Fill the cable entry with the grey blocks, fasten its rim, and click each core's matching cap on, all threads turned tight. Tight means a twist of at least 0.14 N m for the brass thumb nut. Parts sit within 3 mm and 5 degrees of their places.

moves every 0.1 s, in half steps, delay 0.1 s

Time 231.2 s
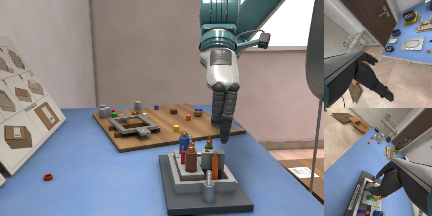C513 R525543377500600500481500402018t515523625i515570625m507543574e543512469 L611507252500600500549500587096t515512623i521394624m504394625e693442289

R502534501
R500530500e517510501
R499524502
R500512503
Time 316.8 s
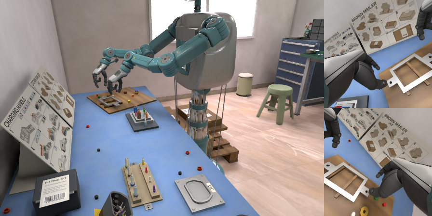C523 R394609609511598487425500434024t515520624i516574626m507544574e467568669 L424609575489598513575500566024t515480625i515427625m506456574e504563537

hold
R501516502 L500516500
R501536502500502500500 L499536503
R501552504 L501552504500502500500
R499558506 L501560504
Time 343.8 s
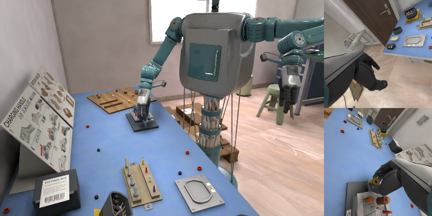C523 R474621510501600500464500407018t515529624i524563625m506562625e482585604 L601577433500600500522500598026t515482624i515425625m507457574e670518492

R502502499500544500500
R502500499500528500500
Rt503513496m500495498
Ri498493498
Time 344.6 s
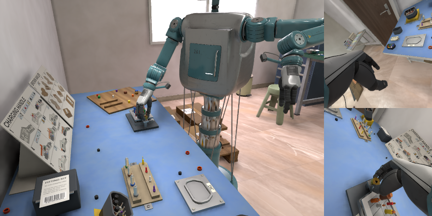C523 R474621510501600500439500421018t515529624i523563625m506562625e488588601 L601577432500600500522500598026t515482624i515425625m507457574e670519492

R497498495t500499500i500501500m500501500
R496498493i500502500m500502500
Rt500499500i500503500m500503500
Ri500503500m500503500
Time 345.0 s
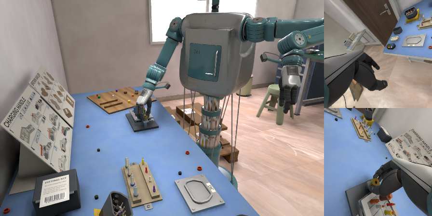C523 R473621509501600500439500421023t515526625i524564625m506562625e488588600 L601577433500600500522500598026t515482624i515425625m507457574e670519492

Rt501497499i500506500m500507500
Rt501491499i500511500m500512500
Rt501489499i500510500m500511500
Rt500493500m500508501
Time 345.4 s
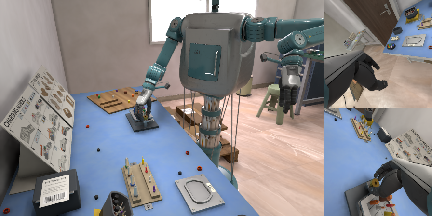C523 R473621509501600500439500421034t515521624i524570625m506570625e488587600 L601577432500600500522500598026t515482624i515425625m507457574e670518492

Rt500498500
Rt500501500
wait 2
R499498498501500502500t500501501
R500498493
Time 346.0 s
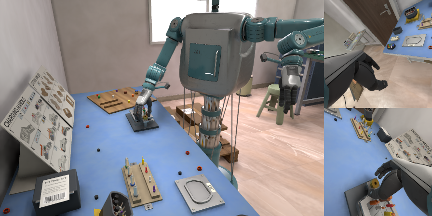C523 R473621509501600500439500421047t516516624i524577625m506578626e488587600 L601577432500600500522500598026t515482624i515425625m507457574e670518492

R504498481e493490483
R504500471e485484474
R498500468e488484472
R490500471e495486474
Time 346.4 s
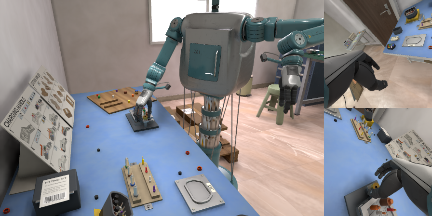C523 R473621505500600500439500421047t515516625i524577625m506578626e486585597 L601577432500600500522500598026t515482624i515425625m507457574e670519492

R482498476t499502499
R476500485t498503499
R471500496t497504499
R467500508t495504499
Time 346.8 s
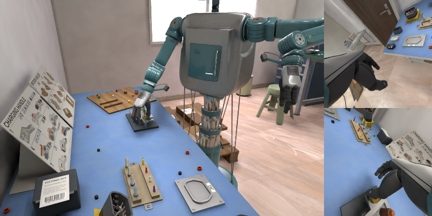C523 R471621500500600500439500421048t519514624i524577625m506578626e486583592 L601577432500600500522500598026t515482624i515425625m507457574e670518492

R472502519501500502500t493502500
R480504528t492498500
R494506531t493495501
R506504530t495492501
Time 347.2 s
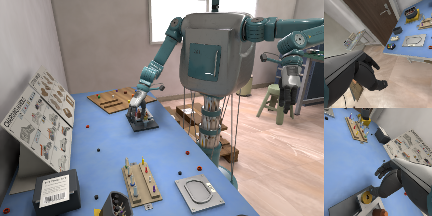C523 R466620502500600500439500421039t515523623i524577625m506578626e483582594 L601577432500600500522500598026t515482624i515425625m507457574e670518492

R517504525t498492501
R522502519t501492501
R526500507t503494500
R526500495t504496500
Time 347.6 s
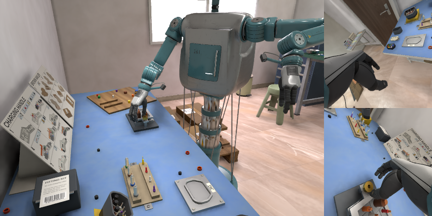C523 R468621507500600500439500421046t510516624i524577625m506578626e484584599 L601577433500600500522500598026t515482624i515425625m507457574e670518492

R523500484t504499500
R516500480t504501500
R505500475t504502500
R497500473t503504500
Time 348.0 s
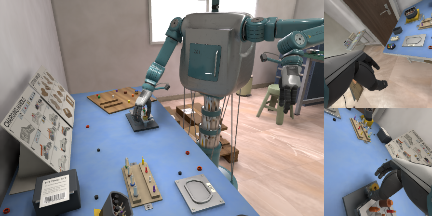C523 R473621505500600500439500421051t513511624i524577625m506578626e486585596 L601577432500600500522500598026t515482624i515425625m507457574e670518492

R484500477t502505500
R477500484t500507500
R471502496t499507500
R468502507t496506500
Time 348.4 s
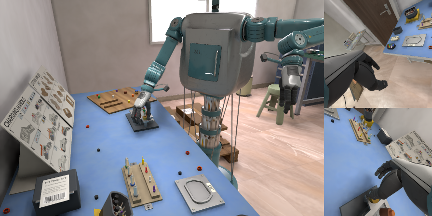C523 R471621500500600500439500421049t520513625i524577625m506578626e486583592 L601577432500600500522500598026t515482624i515425625m507457574e670518492

R472502519t494504500
R480504528t492500500
R492506532t492496500
R504504531t494492500
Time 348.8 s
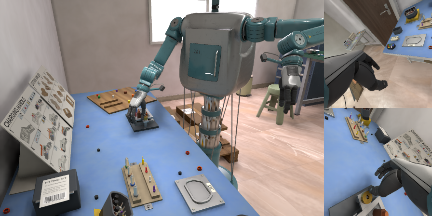C523 R466621502500600500439500421038t517524624i524577625m506578626e484583594 L601577432500600500522500598026t515482624i515425625m507457574e670518492

R517504525t497491500
R524502518t500491500
R528502506t502492500
R528500496t503495501
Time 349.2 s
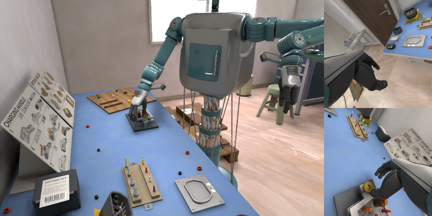C523 R468621507500600500439500421045t510518624i524577625m506578626e484585599 L601577433500600500522500598026t515482624i515425625m507457574e670518492

R522500486t504497501e504500488
R514500478t505500501
R504500473t504502500
R495500474t503504500
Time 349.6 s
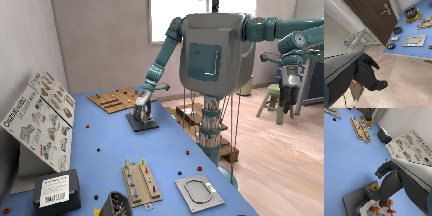C523 R473621505500600500439500421051t513511625i524577625m506578626e486585596 L601577433500600500522500598026t515482624i515425625m507457574e670519492

R484500479t502505500
R477500484t500506500
R472500494t498507500
R468500507t496507499
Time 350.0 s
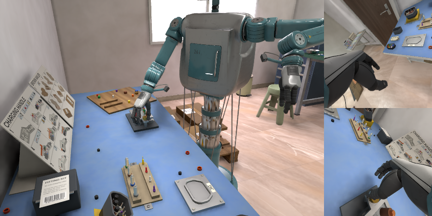C523 R471621500500600500439500421050t520512625i524577625m506578626e486583592 L601577432500600500522500598026t515482624i515425625m507457574e670519492

R472502519t494504499
R480504528t492500500
R492506532t492496500
R504506531t494493501
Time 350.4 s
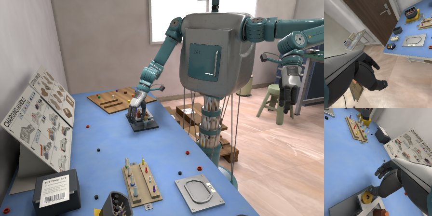C523 R466621502500600500439500421038t517524623i524577625m506578626e483583594 L601577432500600500522500598026t515482624i515425625m507457574e670519492

R517504525t497491501
R524502518t500491501
R528502506t502493501
R527502497t504495500
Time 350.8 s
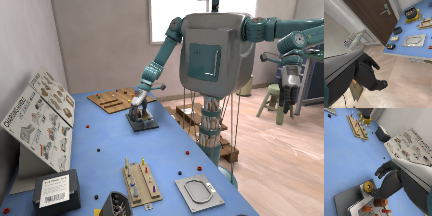C523 R468621507500600500439500421045t510517624i524577625m506578626e484585599 L601577433500600500522500598026t515482624i515425625m507457574e670519492

R527500497
R521498503t505499500
R508500509t503502500
R498502511t501503500
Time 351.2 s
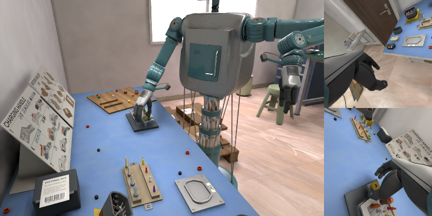C523 R473621507500600500439500421050t514512624i524577625m506578626e486586599 L601577432500600500522500598026t515482624i515425625m507457574e670519492

R496500508t500503500
hold
Rt500502500
Rt500501500
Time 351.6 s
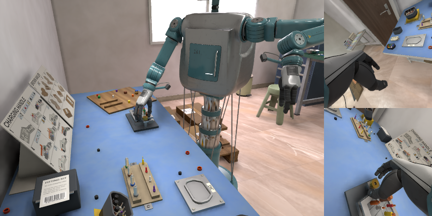C523 R473621508500600500439500421047t515515624i524577625m506578626e486586600 L601577432500600500522500598026t515482624i515425625m507457574e670519492

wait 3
R499500498
R497500495499500498500
R499500481
R502500470
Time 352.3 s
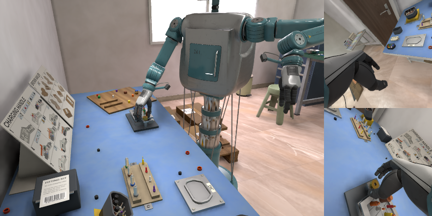C523 R473621508500600500439500421046t515516624i524577625m506578626e486586600 L601577432500600500522500598026t515482624i515425625m507457574e670519492

R498500468
R491500472t500502500
R481500479t499504500
R476500485t498505500
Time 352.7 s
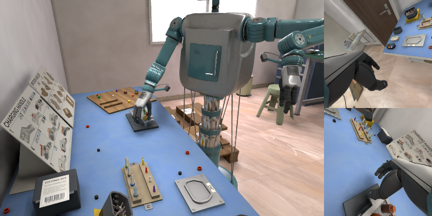C523 R472622501501600500439500421050t517512625i524577625m506578626e487585594 L601577432500600500522500598026t515482624i515425625m507457574e670519492

R471500496t496506500
R468502507t494505499
R472502519t492502499
R482502527
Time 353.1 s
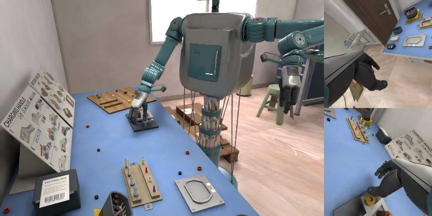C523 R467621500500600499439500421040t519522624i524577625m506578626e485583592 L601577432500600500522500598026t515482624i515425625m507457574e670519492

R494504531t493495500e488502529
R504504528t496492501
R516504523t499491501
R523502516t501492501
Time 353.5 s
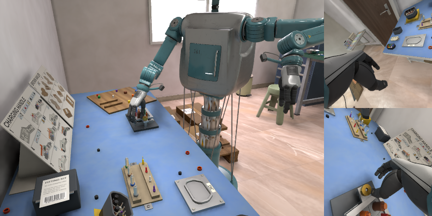C523 R466622506500600500439500421042t510520624i524577625m506578626e483583597 L601577432500600500522500598026t515482624i515425625m507457574e670518492

R525500505t503494501
R524500496t504496500
R522500486t505498500
R516500477t505500500
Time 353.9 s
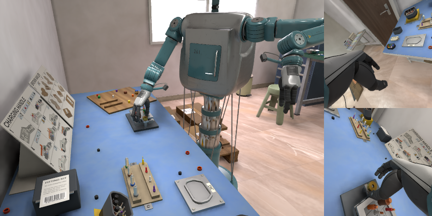C523 R471622506500600500439500421050t511512624i524577625m506578626e485585599 L601577433500600500522500598026t515482624i515425625m507457574e670518492

R505500475t505502500
R495498474t504504500
R484500479t502506500
R477500484t500507500
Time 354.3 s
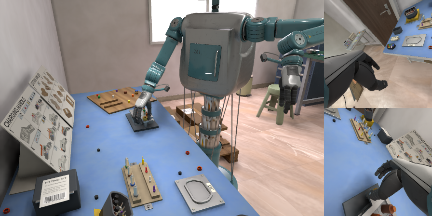C523 R472622501500600500439500421052t518511624i524577625m506578626e486584594 L601577432500600500522500598026t515482624i515425625m507457574e670518492

R473500496t497508500
R470500506t495507500
R472504519t493504500
R480504528t492500500
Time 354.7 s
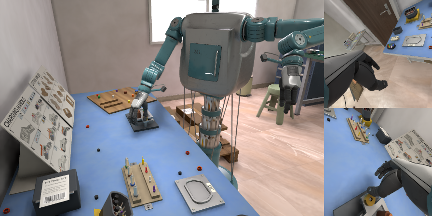C523 R467621500500600499439500421041t520521624i524577625m506578626e485583592 L601577432500600500522500598026t515482624i515425625m507457574e670518492

R494504531t493496500
R506504530t495493500
R516504523t498491500
R523504516t500491500
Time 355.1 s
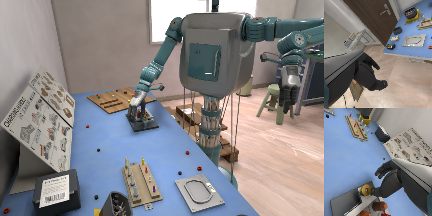C523 R466622506500600500439500421040t511522624i524577625m506578626e483584597 L601577432500600500522500598026t515482624i515425625m507457574e670518492

R526502507t502492500
R528500498t504494501
R528500498t505496501
R524500503t506499501
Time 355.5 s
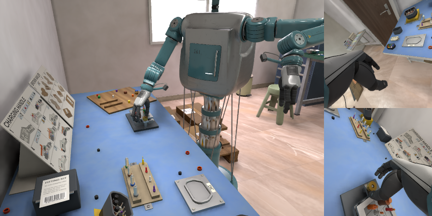C523 R471622507500600500439500421050t511513624i524577625m506578626e485585599 L601577433500600500522500598026t515482624i515425625m507457574e670518492

R510500508t503502500
R498500511t501504500
R494502509
hold
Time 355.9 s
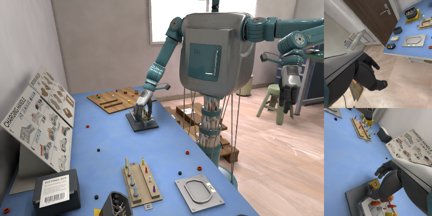C523 R473622508500600500439500421048t515514624i524577625m506578626e486586600 L601577432500600500522500598026t515482624i515425625m507457574e670518492

hold
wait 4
R504498466
R502498438
R490500449
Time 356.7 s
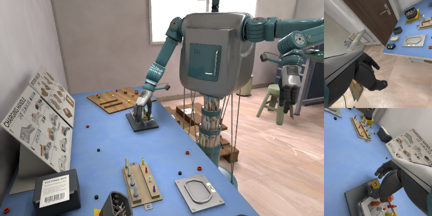C523 R473622506500600500439500421047t515516624i524577625m506578626e487586598 L601577433500600500522500598026t515482624i515425625m507457574e670518492

R473500477t500503500
R467502501t500503500e479490502
R467500512t498503500
R473502521501500502500
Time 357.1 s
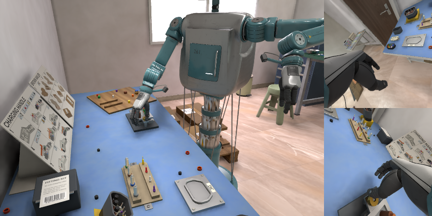C523 R470622499501600500439500421047t520516625i524577625m506578626e486583591 L601577432500600500522500598026t515482624i515425625m507457574e670518492

R480504528t492499500
R492506532t491496500
R503506534t492492500
R514506529t492488500
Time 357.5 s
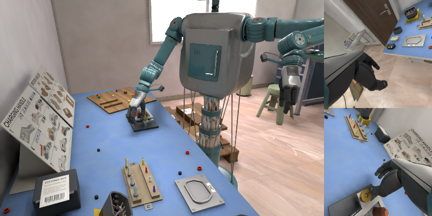C523 R465621503500600499439499421036t518526624i524577625m506578626e483583595 L601577432500600500522500598026t515482624i515425625m507457574e670519492

R523504521t496486500
R530504509t500488500
R528502498t503492500
R526500499t504498501
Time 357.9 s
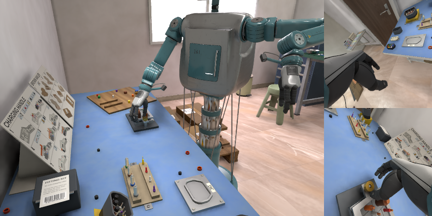C523 R469622507500600500439500421049t509514623i524577625m506578626e484585599 L601577433500600500522500598026t515482624i515425625m507457574e670519492

R522500504t505503501
R511500509t503505501
R499500510t502505500
R494500509
